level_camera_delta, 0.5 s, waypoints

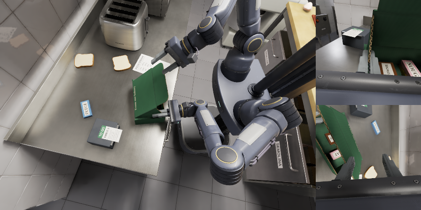R 44 490 400, -71 69 -15, -71 -69 14, 60. L 35 679 258, -98 14 -11, -11 0 99, 2. Base. Camera 783, 7 91 41, 100 -7 0

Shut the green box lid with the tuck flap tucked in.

R496554502524488494500 L500500500500500500498 B500500500
